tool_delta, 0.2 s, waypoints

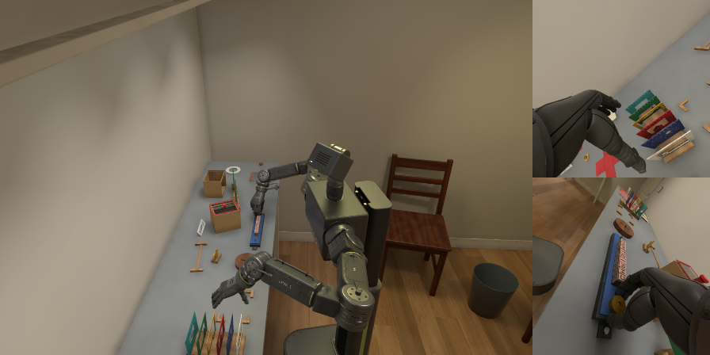R -58 1183 1646, 0 100 0, -44 0 -90, 30, tips 12 18 105, 20 60 105, 5 61 105, -8 34 55, -18 33 50. L -132 951 831, 0 100 0, 100 0 -5, 81, tips 13 10 103, 18 -89 104, 3 -90 105, -11 -90 102, -24 -88 86. Base. Camera 2079, -1 50 86, 100 2 0

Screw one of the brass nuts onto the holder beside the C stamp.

R500500500500500503491t500505500i500496500m500496500l500500500 L500500500 B500500500
